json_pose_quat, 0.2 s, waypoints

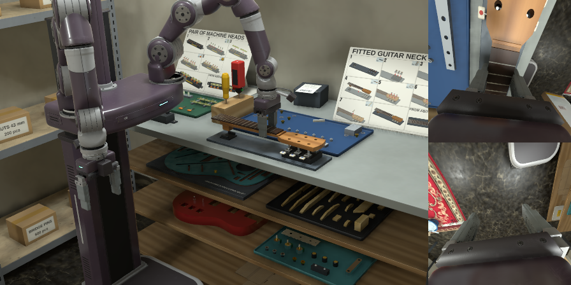R 301 -338 86, 0 0 -100, 0 100 0, 94. L 391 324 75, 0 0 -100, 0 -100 0, 48. Base. Camera 1371 -1118 767, -60 70 -39, 77 63 -5
{"right": {"position": [0.301, -0.338, 0.086], "rotation": [0.001, 0.000, -1.000, 0.000], "gripper": 0.094}, "left": {"position": [0.391, 0.324, 0.075], "rotation": [0.000, -1.000, 0.002, -0.002], "gripper": 0.048}, "base": [0.000, 0.000, 0.000]}

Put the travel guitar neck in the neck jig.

{"left": {"position": [0.391, 0.324, 0.067], "rotation": [0.000, -1.000, 0.002, -0.001], "gripper": 0.032}}
